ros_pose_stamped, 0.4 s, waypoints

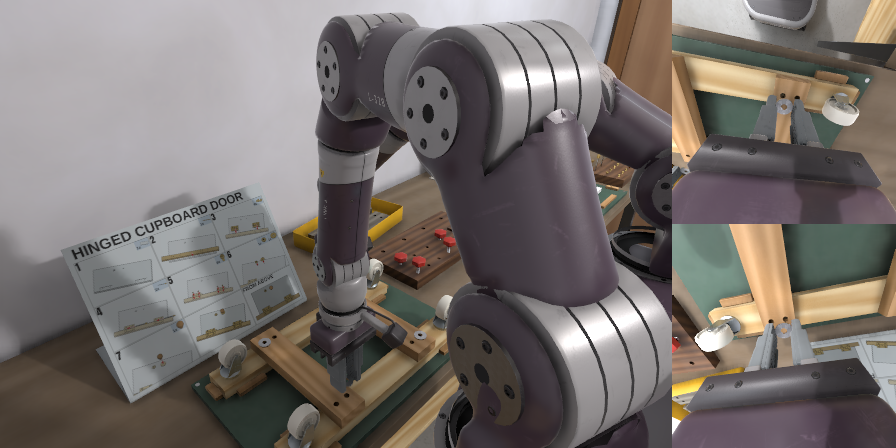R 565 -100 90, 1 1 -100, 0 100 1, 23. L 365 81 91, 0 -1 -100, 1 100 -1, 23. Base. Camera 1 429 636, 65 -60 -47, -69 -72 -3
right_pose: {position: {x: 0.5654, y: -0.1002, z: 0.0899}, orientation: {x: 0.001, y: 1.000, z: 0.004, w: 0.006}}
right_gripper: {position: 0.0227}
left_pose: {position: {x: 0.3650, y: 0.0807, z: 0.0910}, orientation: {x: -0.003, y: -1.000, z: 0.007, w: 0.002}}
left_gripper: {position: 0.0228}
base: {forward: 0.0000, left: 0.0000, turn_left: 0.000}

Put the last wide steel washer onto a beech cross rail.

right_pose: {position: {x: 0.5651, y: -0.1207, z: 0.0920}, orientation: {x: 0.001, y: 1.000, z: 0.002, w: 0.004}}
right_gripper: {position: 0.0000}
left_pose: {position: {x: 0.3646, y: 0.1023, z: 0.0929}, orientation: {x: -0.002, y: -1.000, z: 0.003, w: 0.002}}
left_gripper: {position: 0.0000}
